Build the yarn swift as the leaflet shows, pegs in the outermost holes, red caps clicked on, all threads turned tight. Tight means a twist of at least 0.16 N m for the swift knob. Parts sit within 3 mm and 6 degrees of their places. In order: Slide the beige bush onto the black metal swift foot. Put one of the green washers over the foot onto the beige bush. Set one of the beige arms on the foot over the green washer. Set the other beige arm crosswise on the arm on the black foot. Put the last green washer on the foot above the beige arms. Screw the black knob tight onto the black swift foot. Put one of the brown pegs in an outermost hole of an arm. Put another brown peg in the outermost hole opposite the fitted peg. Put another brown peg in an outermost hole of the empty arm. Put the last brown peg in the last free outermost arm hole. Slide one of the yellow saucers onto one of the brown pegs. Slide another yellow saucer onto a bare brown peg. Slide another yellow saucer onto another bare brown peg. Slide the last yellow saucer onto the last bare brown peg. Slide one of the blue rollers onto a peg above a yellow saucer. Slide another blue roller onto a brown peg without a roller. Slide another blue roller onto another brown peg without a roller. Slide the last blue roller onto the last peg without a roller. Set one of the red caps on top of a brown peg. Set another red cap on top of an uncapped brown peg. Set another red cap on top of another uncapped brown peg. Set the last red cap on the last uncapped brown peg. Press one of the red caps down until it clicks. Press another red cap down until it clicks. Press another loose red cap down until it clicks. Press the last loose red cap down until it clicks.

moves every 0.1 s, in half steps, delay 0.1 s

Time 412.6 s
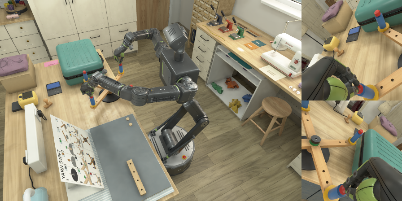C546 R436738592498600499404498472000t515542624i524550626m506549624r490541561l478540555e505712657 L397739498499600500590501457000t515458624i524447625m506453623r490459561l479460555e483692448

hold
R499528498 L498546497
R497532499 L497562495
L497564495
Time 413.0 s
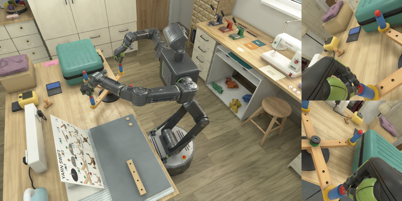C546 R437737591498600499404497472000t515542623i524550626m506549624r490541561l478540555e505712657 L397739497498600501590502457000t516457624i524445626m506454623r490459561l479460555e483693448

R496538500 L496564498
hold
hold
R495534503 L496550500e500504500
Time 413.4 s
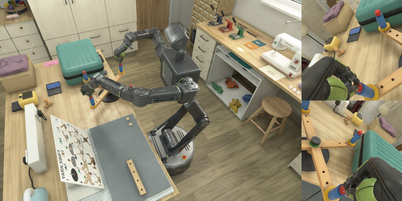C546 R437737591497600499404497472000t515542623i524551626m506549624r490541561l478540555e504712657 L397740497498600501590503457000t516455623i525443627m506454623r490459561l479460555e483694448

R498526504 L498540501e501502497
R498518504 L498526501e499500498
R499508503 L498512501
R501498502 L501500502
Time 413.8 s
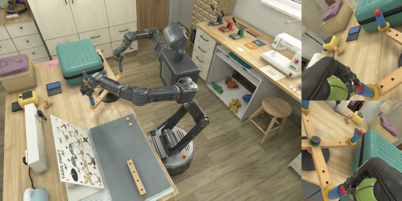C546 R436737592500600500404500472000t515542624i524550626m506549624r490541561l478540555e504712657 L396739497500600500590500457000t516456623i525444626m506453624r490459561l479460555e483692448

R503492501 L504490502
R504490500r500500499 L504484500
R505486497t501507498i498497498 L509480499t499494498m500500499
R500472493501498502500t501508498m500497499l501500499 L514470501501502502500t499493498i499504499m500501499r500500499l500500499
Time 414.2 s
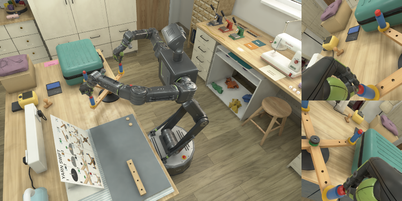C546 R436735592500600500404500472000t515542624i524549625m506549624r490541561l478540555e503711657 L396737498501600500590499457000t517456624i524447625m506453624r490459561l479460555e483690448

R487462489500496500500t501509497i498496498r500501498l501500498 L522460505500504500500t499492497i499505498r500499498l500500498
R457468479500490500500t501510497i499495498m499496498 L546466514500512500500t499491497m499503499r500499498
R429480468500486500500t501510496i499494498r500501498l500501498 L572476526500520500500t499490496i498506497m499503498r500499498l500499498
R415492460500482500500t501511495i498493497m499495497r500501498 L588486533500524500500t500489496m500504498r500499498e526480458
